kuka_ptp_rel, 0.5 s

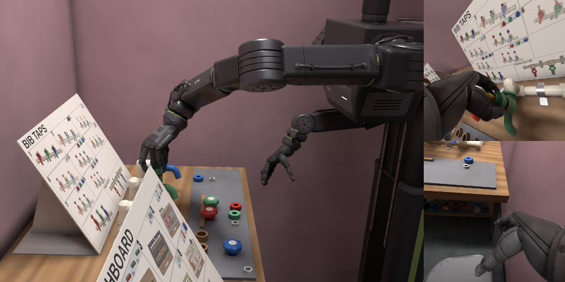R joints -54 3 10 136 24 -55 31, 207 -198 -25, -3 54 -84, 84 -44 -31, 81, tips 13 -10 103, 18 89 104, 3 90 105, -11 90 102, -24 88 86. L joints 93 9 -117 78 61 -76 113, 599 39 127, 0 0 -100, -84 -54 0, 28, tips 12 -19 104, 20 -58 106, 5 -59 105, -8 -33 53, -18 -33 48. Torso joints 759. Camera 573 1100 570, -10 -94 -33, -99 10 3

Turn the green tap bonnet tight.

R: PTP_REL {A1 0.10, A2 0.03, A3 0.05, A4 0.21, A5 -0.02, A6 -0.34, A7 0.13}
L: PTP_REL {A1 3.20, A2 10.98, A3 -3.71, A4 9.44, A5 -4.88, A6 28.92, A7 -33.55}
L: GRIP(12.3)
L: SET_thumb({thumb_x 0.1, thumb_y -0.6, thumb_z -0.5})
L: SET_index({index_x 0.1, index_y 0.3, index_z 0.3})
L: SET_middle({middle_x 0.1, middle_y -0.8, middle_z 0.5})
L: SET_ring({ring_x 0.2, ring_y 0.3, ring_z -3.7})
L: SET_little({little_x -0.5, little_y -0.2, little_z -2.2})
SET_torso({t1 -1.3})
